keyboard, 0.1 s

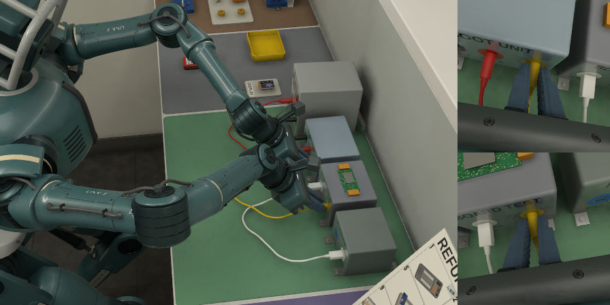R 190 997 831, 67 74 9, 13 0 -99, 10. L 177 997 960, 66 74 7, 12 -2 -99, 11. Base. Camera 1849, -1 71 71, 100 1 0

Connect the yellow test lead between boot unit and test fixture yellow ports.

R> x10 L> s1 x11
